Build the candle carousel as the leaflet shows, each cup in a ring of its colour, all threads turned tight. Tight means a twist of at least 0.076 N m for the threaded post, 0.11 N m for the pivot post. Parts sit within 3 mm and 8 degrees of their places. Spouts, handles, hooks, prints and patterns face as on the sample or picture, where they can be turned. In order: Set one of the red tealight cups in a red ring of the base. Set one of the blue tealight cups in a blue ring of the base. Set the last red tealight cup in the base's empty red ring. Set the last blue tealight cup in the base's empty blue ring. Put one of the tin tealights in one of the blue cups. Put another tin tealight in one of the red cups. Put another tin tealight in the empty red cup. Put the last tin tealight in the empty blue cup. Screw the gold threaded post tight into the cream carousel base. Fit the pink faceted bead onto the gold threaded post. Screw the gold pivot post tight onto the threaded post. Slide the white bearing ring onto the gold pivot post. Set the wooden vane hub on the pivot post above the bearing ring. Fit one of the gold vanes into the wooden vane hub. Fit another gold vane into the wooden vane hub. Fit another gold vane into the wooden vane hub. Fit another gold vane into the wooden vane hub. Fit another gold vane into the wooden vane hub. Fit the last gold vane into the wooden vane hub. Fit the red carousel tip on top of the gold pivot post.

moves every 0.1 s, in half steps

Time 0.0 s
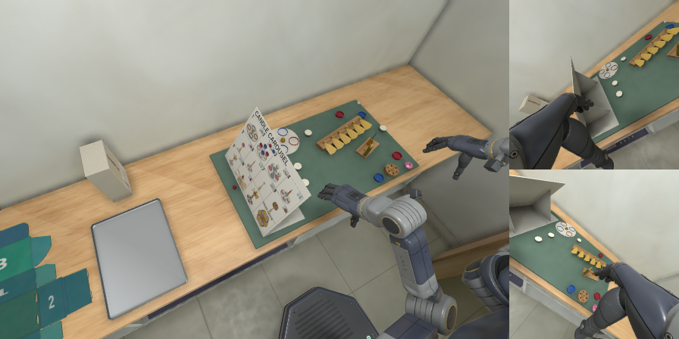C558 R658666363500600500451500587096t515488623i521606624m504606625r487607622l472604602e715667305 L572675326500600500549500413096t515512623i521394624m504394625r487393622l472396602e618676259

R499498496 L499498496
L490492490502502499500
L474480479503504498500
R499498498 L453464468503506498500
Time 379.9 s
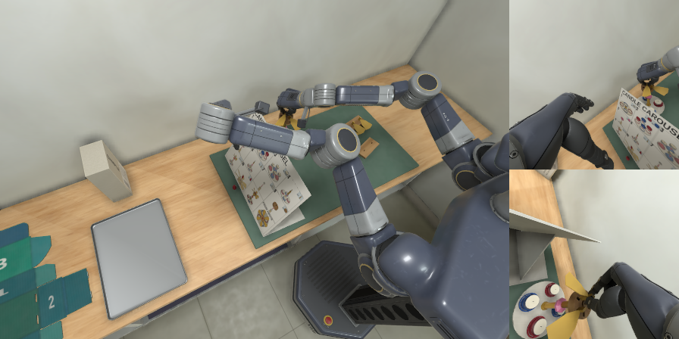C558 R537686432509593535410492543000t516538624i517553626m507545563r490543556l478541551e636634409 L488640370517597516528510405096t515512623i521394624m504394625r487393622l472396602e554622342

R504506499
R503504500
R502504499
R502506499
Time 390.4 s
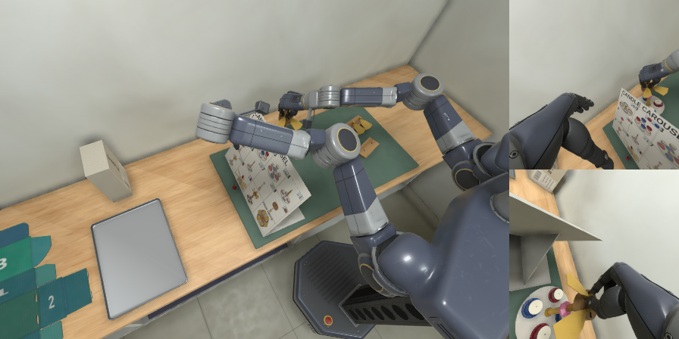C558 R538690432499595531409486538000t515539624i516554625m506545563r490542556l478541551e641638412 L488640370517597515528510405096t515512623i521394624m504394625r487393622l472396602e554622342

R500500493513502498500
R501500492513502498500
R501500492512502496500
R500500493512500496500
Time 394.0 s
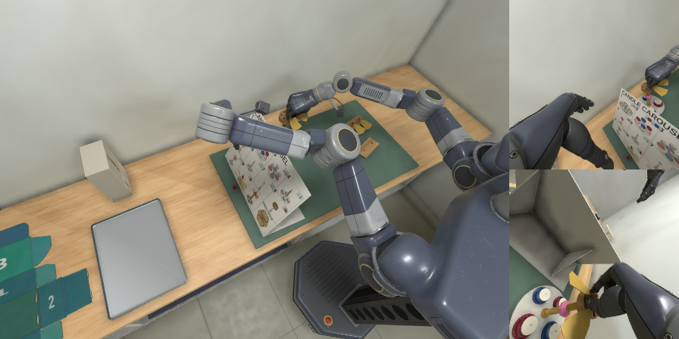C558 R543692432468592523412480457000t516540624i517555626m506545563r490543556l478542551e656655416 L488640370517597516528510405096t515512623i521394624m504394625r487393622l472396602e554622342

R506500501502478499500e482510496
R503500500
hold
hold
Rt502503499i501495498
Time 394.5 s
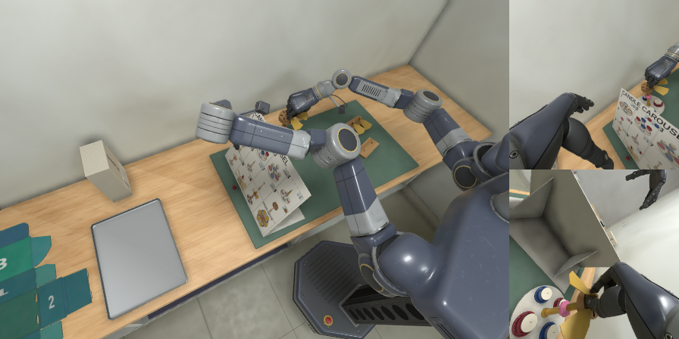C558 R543692432466592520416480449000t516540624i517555626m506545563r490543556l478542551e655657416 L488640370517597516528510405096t515512623i521394624m504394625r487393622l472396602e554622342

R502498499t501500500i500499500
Rt500498500i500502500
Rt500497500i499503500
Rt500496500i499504500
Rt500492500i499507499m500500502r500499502l500499501
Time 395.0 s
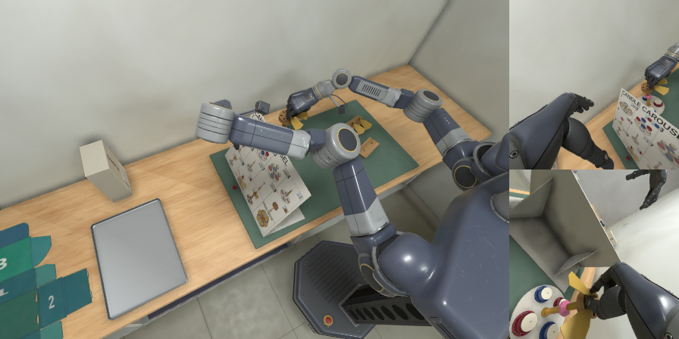C558 R543692432466592520416481449000t516537624i516558626m506545563r490543556l478542551e655656416 L488640370517597515528510405096t515512623i521394624m504394625r487393622l472396602e554622342

R500488497t499491501i499505500m500500504r501497503l501498505
R503476498t499491501m500499504r500498506l500499503
R510474500t499497500m500499507r500499504l501498505
R518480504t500501500m500500504l500500503
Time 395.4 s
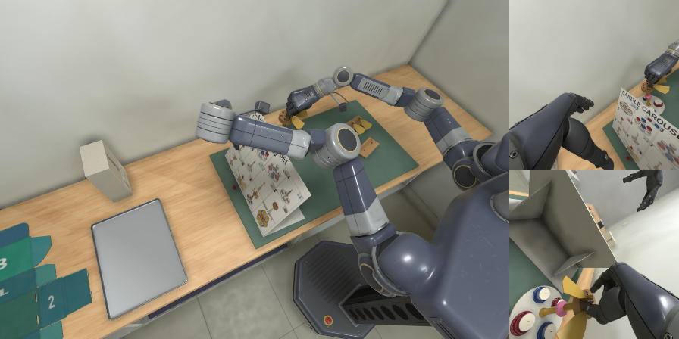C558 R544689432466592520416481449010t515528624i515563626m507544568r490540561l478540555e655655416 L488640370517597515528510405096t515512623i521394624m504394625r487393622l472396602e554622342

R518488507m500501504r500500502
R516498508m500500502r500500502l500500502
R510510503m500500502r500500502
R506516498m500500502r500500502e500506500
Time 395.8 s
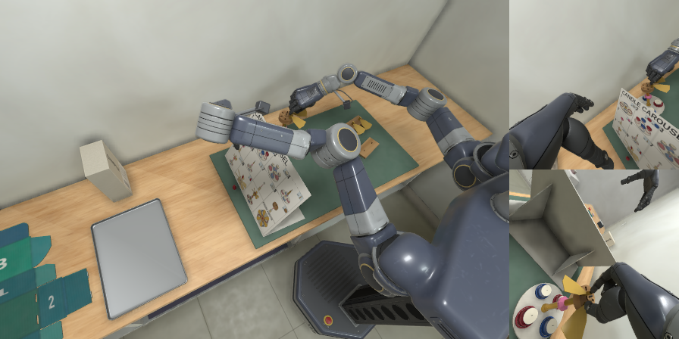C558 R547688434466592520416480449008t515530624i515563626m507544572r490540563l478540558e657655416 L488640370517597516528510405096t515512623i521394624m504394625r487393622l472396602e554622342

R503516498r500500502l501500501e502504499
R502512499r500500502
R502512499m500499501
R500510497r500500501l500499501
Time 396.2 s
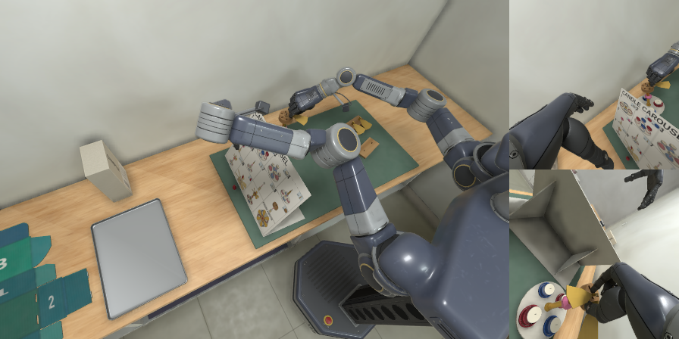C558 R547692434466592520416481449008t515530624i515563626m507544574r490540565l479540559e658656416 L488640370517597515528510405096t515512623i521394624m504394625r487393622l472396602e554622342

R500504497
hold
hold
R502488499
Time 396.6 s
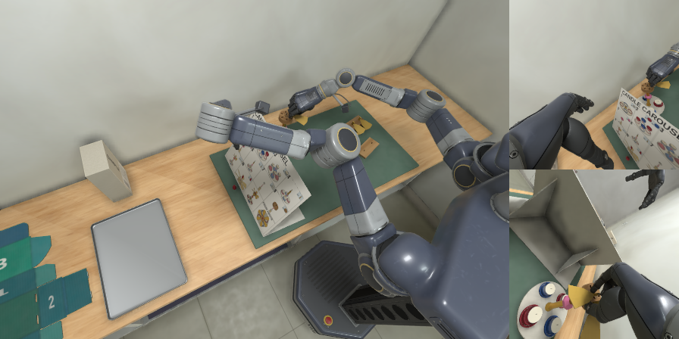C558 R547693434466592520416481449008t515530624i515563626m507543574r490540566l478539560e658657416 L488640370517597515528510405096t515512623i521394624m504394625r487393622l472396602e554622342

R502478496
R502474496
R502478499
R500486500
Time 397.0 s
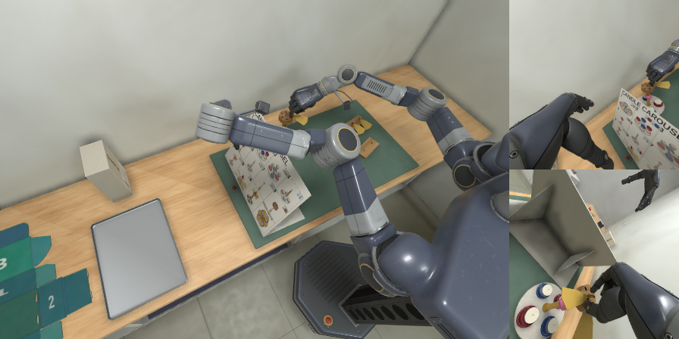C558 R547688434466592520416481449008t515530624i515563626m507543574r490540566l478539560e658655416 L488640370517597515528510405096t515512623i521394624m504394625r487393622l472396602e554622342

R500494497
hold
hold
hold
R503502498
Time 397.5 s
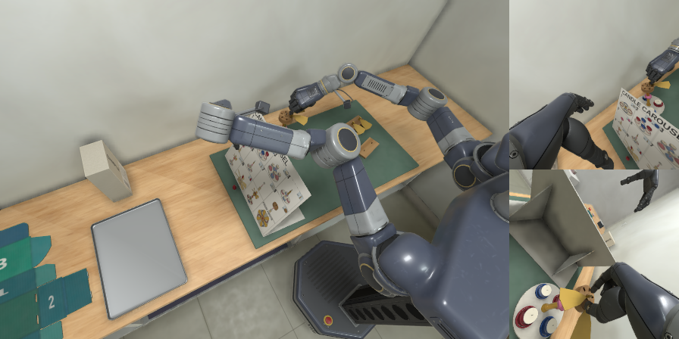C558 R547687434466592520416481449008t515530624i515563626m507543574r490540566l478539560e658654416 L488640370517597515528510405096t515512623i521394624m504394625r487393622l472396602e554622342

R503506498
R503510498
R503512498
R502514499
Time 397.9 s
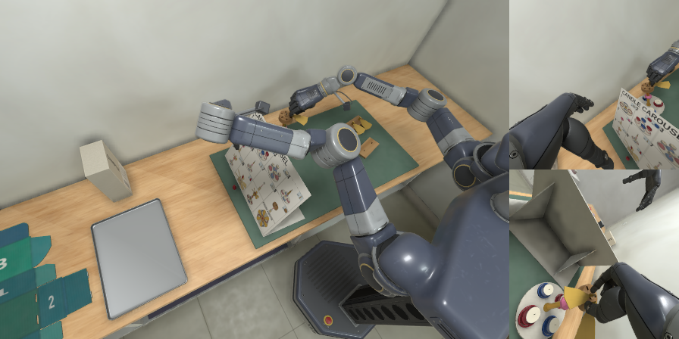C558 R548690434466592520416481449008t515530624i515563626m507543574r490540566l478539560e658656416 L488640370517597515528510405096t515512623i521394624m504394625r487393622l472396602e554622342

R502514499
R500512497e499502498
R500508497
R502502499
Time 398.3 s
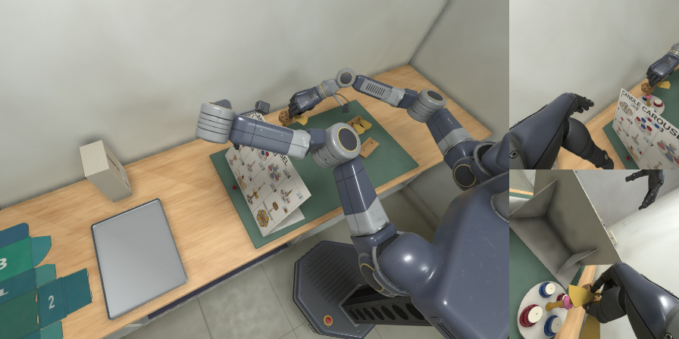C558 R547693434466592520416481449008t515530624i515563626m507543574r490540566l478539560e658657416 L488640370517597515528510405096t515512623i521394624m504394625r487393622l472396602e554621342

hold
hold
hold
R500488497
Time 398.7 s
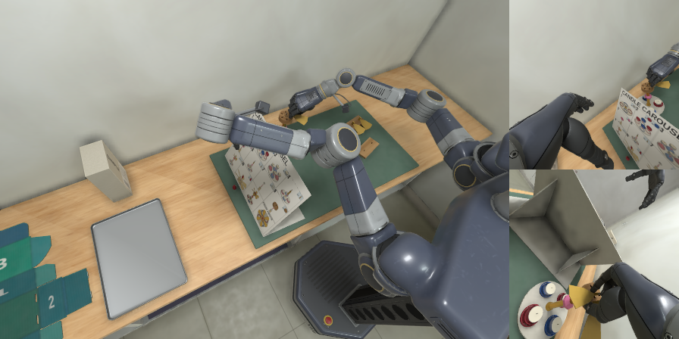C558 R547693434466592520416481449008t515530624i515563626m507543574r490540566l478539560e658657416 L488640370517597515528510405096t515512623i521394624m504394625r487393622l472396602e554621342

R500478497
R502472496
R503470498500498500500
R506478505501490502500
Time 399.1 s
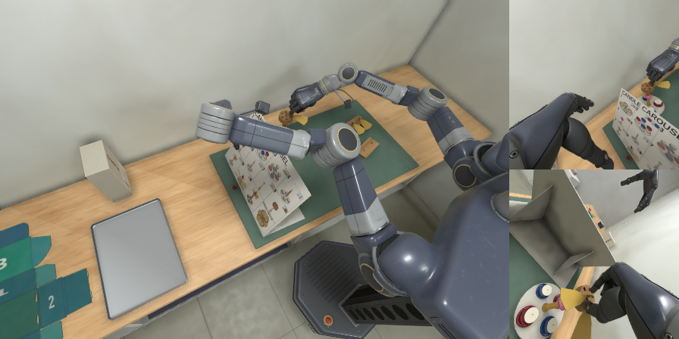C558 R548687434466592520417481447008t515530624i515563626m507543574r490540566l478539560e658654416 L488640370517597515528510405096t515512623i521394624m504394625r487393622l472396602e554621342

R508490511501482502500
R511500514500478500500
R511502514499478498500
R506500508
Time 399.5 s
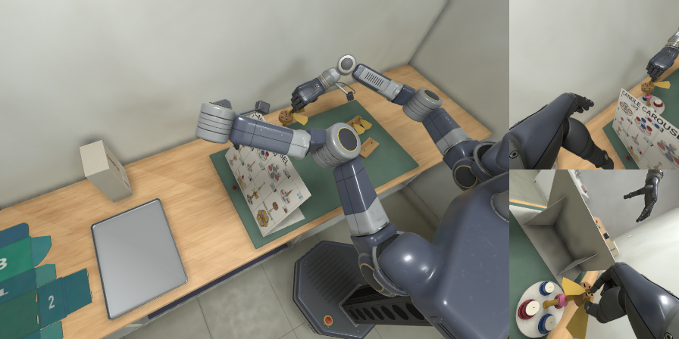C558 R549687438463592514426480436008t515530624i515563626m507543574r490540566l478539560e654655416 L488640370517597515528510405096t515512623i521394624m504394625r487393622l472396602e554621342

R503498500500496500500
hold
hold
hold
hold
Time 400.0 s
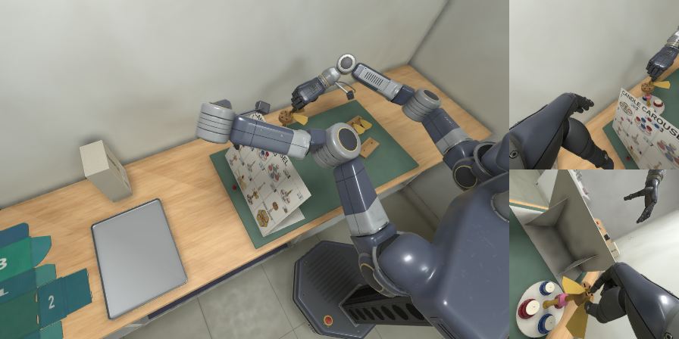C558 R549687438463592514427480435008t515530624i515563626m507543574r490540566l478539560e653655415 L488640370517597516528510405096t515512623i521394624m504394625r487393622l472396602e554621342

R500502497
R500504497
R500504497
R500506497
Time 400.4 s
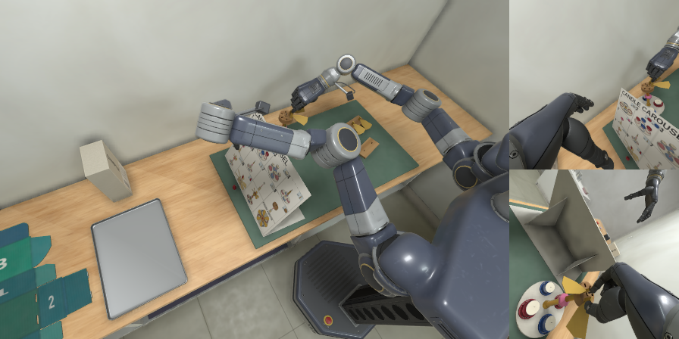C558 R549687437463592514427480435008t515530624i515563626m507543574r490540566l478539560e653656415 L488640370517597516528510405096t515512623i521394624m504394625r487393622l472396602e554621342

R502510499
R502512499
R502514499i500500499
R502518499
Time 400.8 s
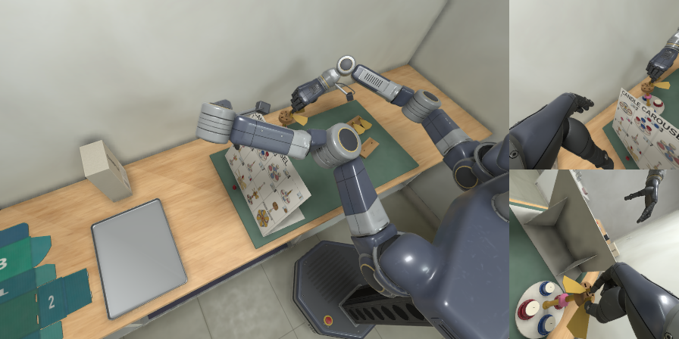C558 R549688437462592514427479435008t515530624i515563625m507543574r490540566l478539560e653657415 L488640370517597516528510405096t515512623i521394624m504394625r487393622l472396602e554621342

R500520500e496502498
R500522500
hold
Ri500500501
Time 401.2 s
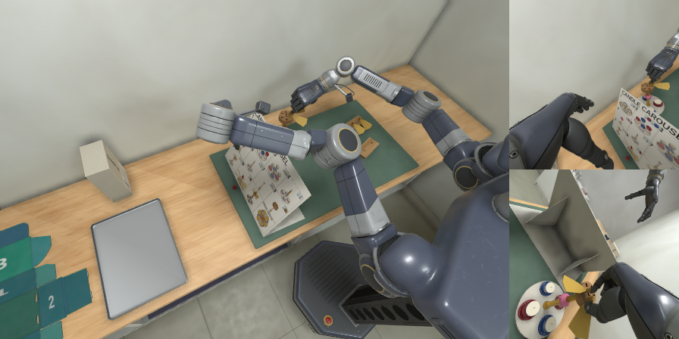C558 R549689437462591513427479435008t515530624i515563625m507543574r490540566l478539560e653657415 L488640370517597516528510405096t515512623i521394624m504394625r487393622l472396602e554622342

hold
hold
R502514499
hold
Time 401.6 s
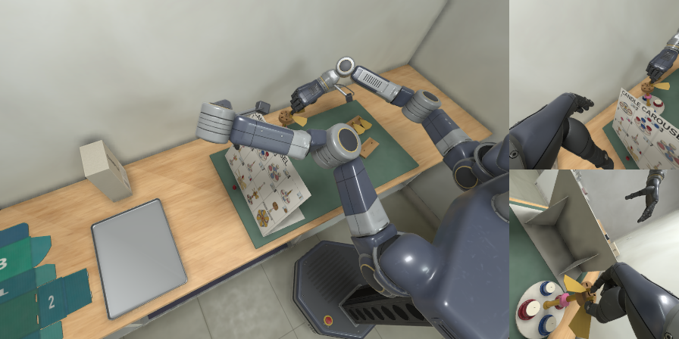C558 R549689437462591513427479435008t515530624i515564626m507543574r490540566l478539560e653657415 L488640370517597516528510405096t515512623i521394624m504394625r487393622l472396602e554622342

Ri500498500
R502516499
R502522499
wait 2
R500522500
hold
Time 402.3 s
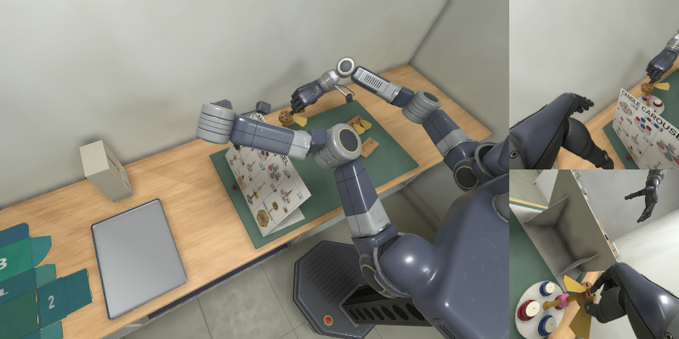C558 R549689437461591513427478435008t515530624i515564626m507543574r490540566l478539560e653657415 L489640370517597516528510405096t515512623i521394624m504394625r487393622l472396602e554622342

Ri501497500
R501518502
R501514502
R500510500
R502506499
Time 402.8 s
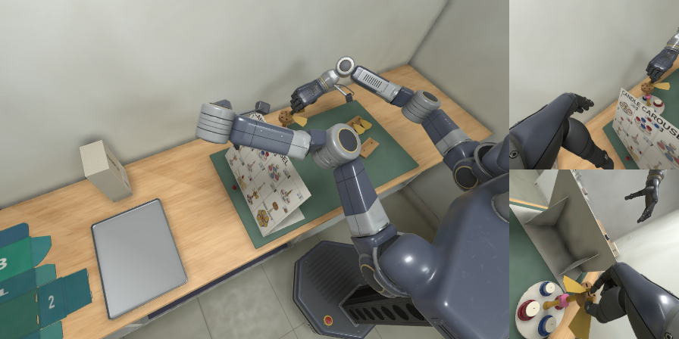C558 R549689437462592513427479435008t515530624i515563626m507543574r490540566l478539560e653657415 L488640370517597515528510405096t515512623i521394624m504394625r487393622l472396602e553622342

R503504500
R503502500i500498499
R502500499
R502498499
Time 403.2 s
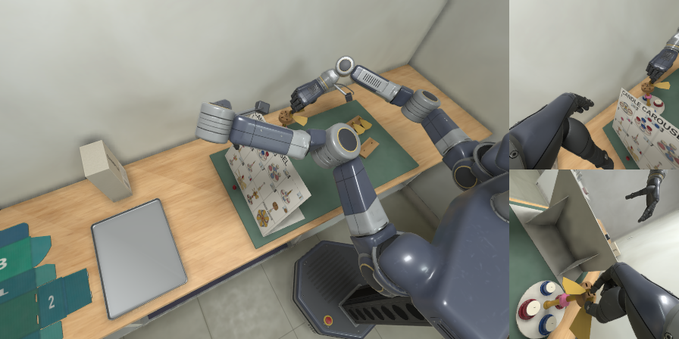C558 R549689437463592514427480435007t515530624i515562625m507543574r490540566l478539560e653656415 L488640370517597515528510405096t515512623i521394624m504394625r487393622l472396602e554622342

R504496499
R506496498i500501500
R517490500
R534484502500502497500i500502501
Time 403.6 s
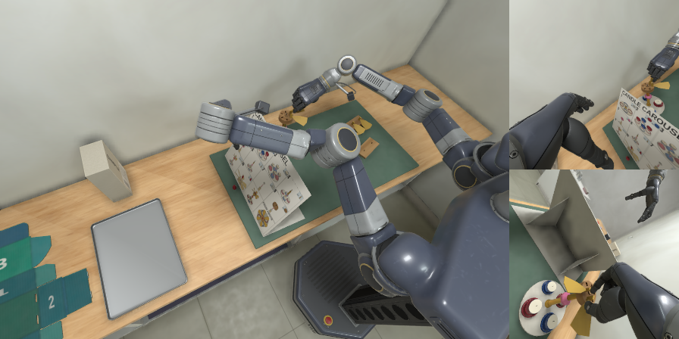C558 R551687438464592514426481435007t515530624i516562625m507543574r490540566l478539560e654656416 L488640370517597515528510405096t515512623i521394624m504394625r487393622l472396602e554621342

R554488505501502494500e538490507
R572502509500500493500e554494505
R584516512500502493500
R590526513498502491500
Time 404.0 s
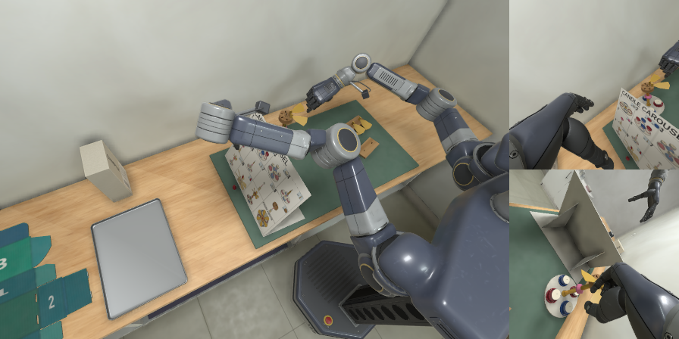C558 R568689440469594515424485436008t515530624i516563626m507543574r490540566l478539560e667655417 L488640370517597515528510405096t515512623i521394624m504394625r487393622l472396602e554622342

R588534511499502488500
R586540511500502487500e557510492
R584544509500502487500e550510493
R583546510499502488500e547512490
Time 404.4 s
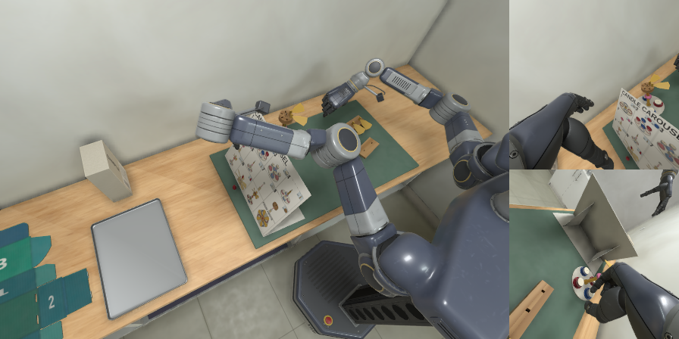C558 R587698443477596515422491438008t515530624i516563626m507543574r490540566l478539560e680659415 L488640370517597515528510405096t515512623i521394624m504394625r487393622l472396602e554622342

R580552510499502488500e542516489
R576554511499502488500e538518487
R570558510499502488500e530520487
R562562509500502490500e525524486
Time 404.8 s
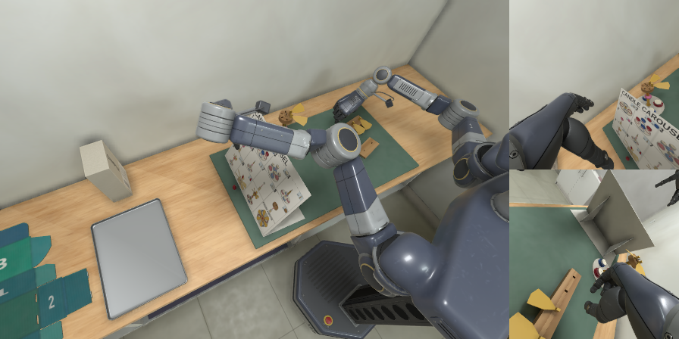C558 R604711446486598514421497439008t515530624i516563626m507543574r490540566l478539560e690663412 L488640370517597515528510405096t515512623i521394624m504394625r487393622l472396602e554622342

R546560505500502493500e516526488
R531552502e507522492
R517538500500500497500e500512497
R506524498500500497500e494510499
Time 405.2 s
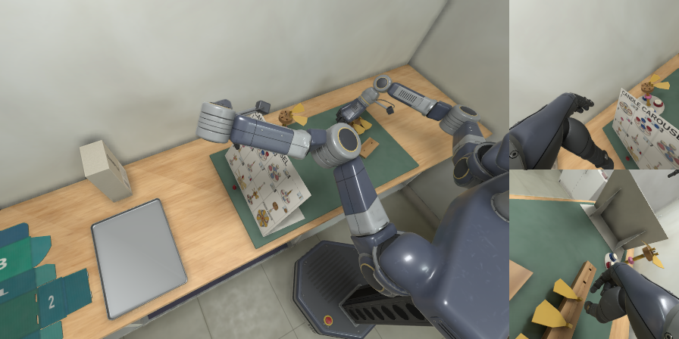C558 R610722447489598514420499439008t515530624i516563626m507543574r490540566l478539560e693667410 L489640370517597515528510405096t515512623i521394624m504394625r487393622l472396602e554622342

R500512497e493506500
hold
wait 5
R499498498
hold
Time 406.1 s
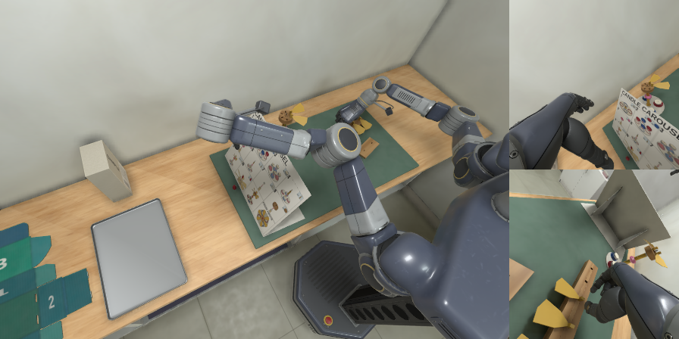C558 R610723447489598514420500439008t515530624i516563626m507543574r490540566l478539560e693668410 L488640370517597515528510405096t515512623i521394624m504394625r487393622l472396602e554621342

hold
R499512498
R500526500
R500532500
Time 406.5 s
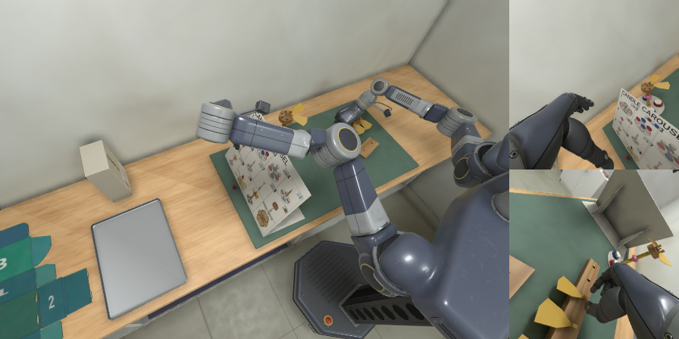C558 R610727447489598514420500440008t515530624i516563626m507543574r490540566l478539560e692669409 L488640370517597515528510405096t515512623i521394624m504394625r487393622l472396602e554621342

R502530499502498499500
R502520499
R500510497500500500500
R500504497
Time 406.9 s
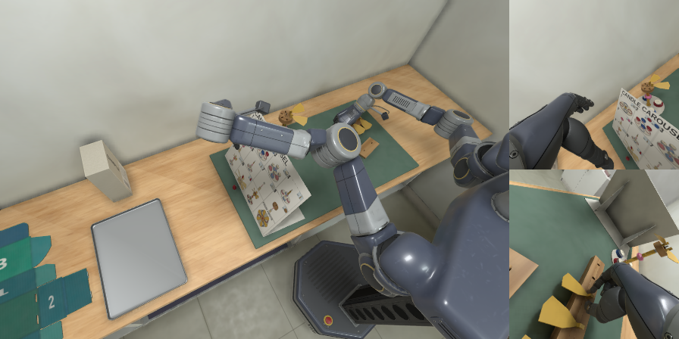C558 R610731447489598514421500439008t515530624i516563626m507543574r490540566l478539560e691672409 L488640370517597515528510405096t515512623i521394624m504394625r487393622l472396602e554621342

R500500497
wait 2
R500500497t500505500i501493500
hold
R500500497t500505500i501493500
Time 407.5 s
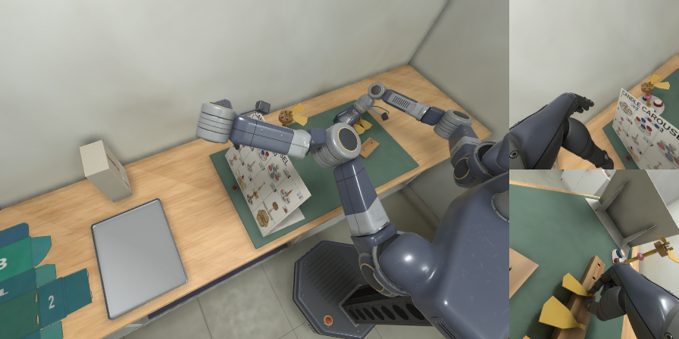C558 R610731447489598514421500439001t515534624i516557626m507543574r490540566l478539560e691672409 L488640370517597515528510405096t515512623i521394624m504394625r487393622l472396602e554621342

Rt500505500i501493499
Rt499505500i500494499
Rt500505500
Rt500503499
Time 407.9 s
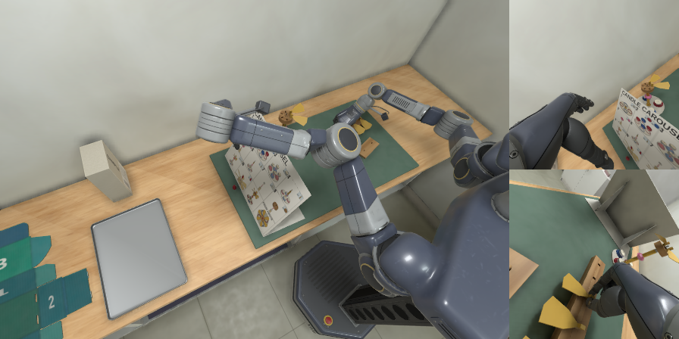C558 R610731447489598514421500439000t515537625i516554626m507543574r490540566l478539560e691672409 L488640370517597515528510405096t515512623i521394624m504394625r487393622l472396602e554621342

Rt501507497i501492497m500500498r500500498l501501498
R502490499t501509496i502489496m500500497r500500497
R499480498i502490496m500500497l501501497
R499468498t501510497i502489496m500500497r500500497e499480508
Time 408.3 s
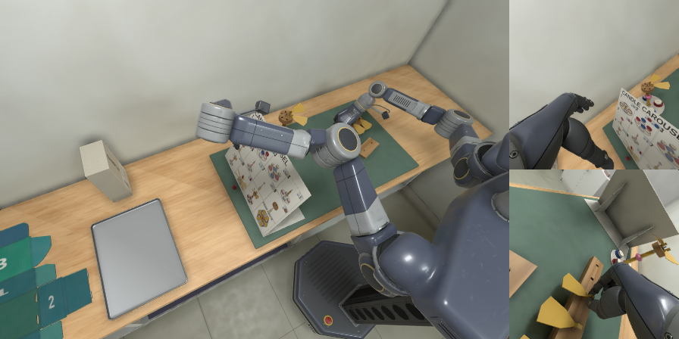C558 R609729447489598514421500439000t515538624i517553625m507543571r490540563l479540557e691672409 L488640370517597515528510405096t515512623i521394624m504394625r487393622l472396602e554621342

R495460496500502500500m500500497r500500497l501500498
R485448494500506500500m500500497l500500498
R470440490500508500500m500500497r500500497l500500498
R452432486498514501500e484464515
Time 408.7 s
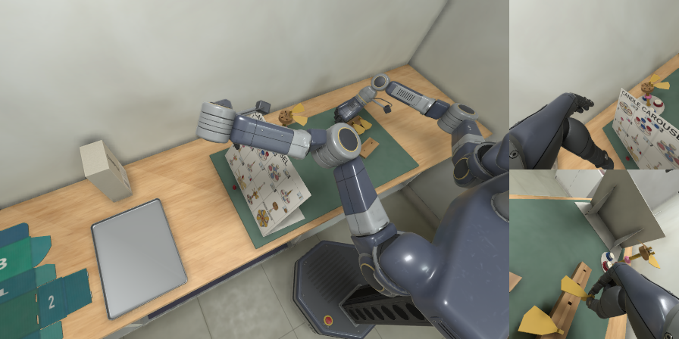C558 R605717446490598515418500443000t515538624i517553626m507543567r490540560l479540555e691666411 L489640370517597515528510405096t515512623i521394624m504394625r487393622l472396602e554622342

R438426481498518501500m500500497r500501497l500501498
R430426480500520503500
R424428479500524503500m500500497r500501498l500501498
R422430479500526503500e459456516
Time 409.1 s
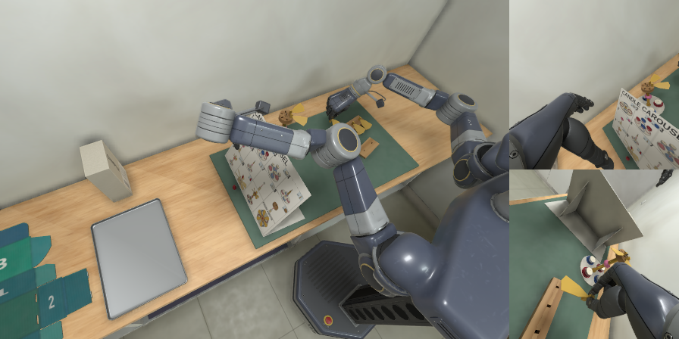C558 R589701442491598515409498458000t515538624i517553626m507543564r490541557l478541553e686658414 L488640370517597515528510405096t515512623i521394624m504394625r487393622l472396602e554622342

R422432479500526503500e454448515
R419436478500528503500m500501499r500501499l500501498e447450512
R416438478498528504500e442454509
R415440476498528504500e438450504
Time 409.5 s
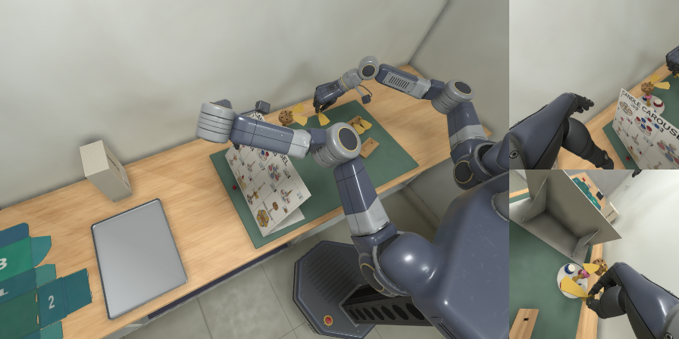C558 R570687438493598516403496478000t515538624i517553626m507544563r490542556l478542551e675646417 L488640370517597515528510405096t515512623i521394624m504394625r487393622l472396602e554621342

R413444478501528504500m500501500r499501499
R412450476500526503500
R412458476500524503500
R416478478500520503500e419472486
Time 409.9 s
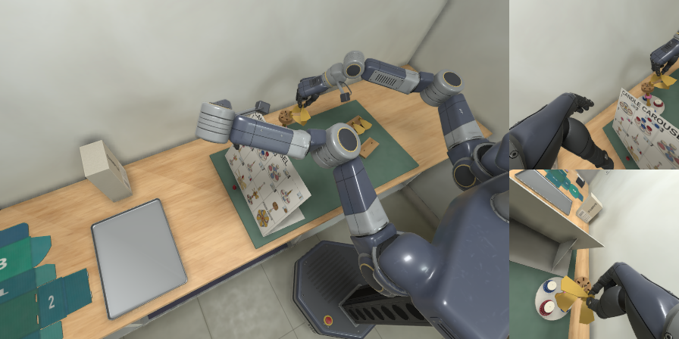C558 R550677434494598517400494497000t515538624i517553626m507545563r490543556l478542550e658636416 L488640370517597515528510405096t515512623i521394624m504394625r487393622l472396602e554622342

R426498481500516503500
R448516487501512502500
R468528491501508502500
R488528494
